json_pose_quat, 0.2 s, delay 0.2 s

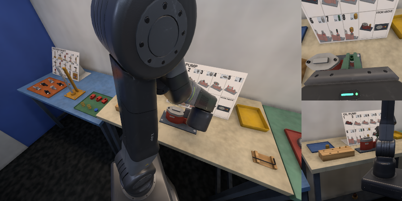R 244 -362 977, 58 -46 -67, -63 -78 0, 11. Camera -91 -22 1477, 70 -18 -69, -25 -97 0
{"arm": {"position": [0.244, -0.362, 0.977], "rotation": [0.135, 0.863, -0.303, 0.380], "gripper": 0.011}}

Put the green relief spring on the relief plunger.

{"arm": {"position": [0.245, -0.362, 0.967], "rotation": [0.134, 0.863, -0.303, 0.380], "gripper": 0.000}}
